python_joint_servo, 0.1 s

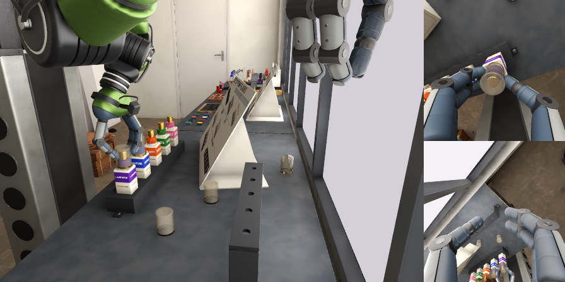R joints 27 22 105 42 -110 125, 549 -379 362, 0 0 -100, -64 -76 0, 33, tips 0 -26 145, 12 25 147, -12 25 146. L joints -68 -19 116 29 -75 125, 152 -61 144, 3 7 -100, -50 -86 -8, 26, tips 0 22 144, 12 -22 146, -12 -22 146. Torso joints 777. Base. Camera 484 -653 377, -18 93 -32, 98 18 -2
right.servo_j([0.466, 0.390, 1.838, 0.735, -1.926, 2.178])
right.gripper.move(0.033)
right.move_thumb(0.000, -0.026, 0.145)
right.move_index(0.012, 0.025, 0.147)
right.move_middle(-0.012, 0.025, 0.146)
left.servo_j([-1.179, -0.337, 2.017, 0.501, -1.312, 2.181])
left.gripper.move(0.026)
left.move_thumb(0.000, 0.022, 0.144)
left.move_index(0.012, -0.022, 0.146)
left.move_middle(-0.012, -0.022, 0.146)
torso.move(0.777)
base.move(0.000, 0.000, 0.000)

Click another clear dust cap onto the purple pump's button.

right.servo_j([0.466, 0.390, 1.837, 0.735, -1.926, 2.178])
right.gripper.move(0.034)
left.servo_j([-1.179, -0.337, 1.993, 0.505, -1.290, 2.170])
left.gripper.move(0.012)
left.move_thumb(0.000, 0.003, 0.137)
left.move_index(0.012, -0.004, 0.140)
left.move_middle(-0.012, -0.005, 0.140)
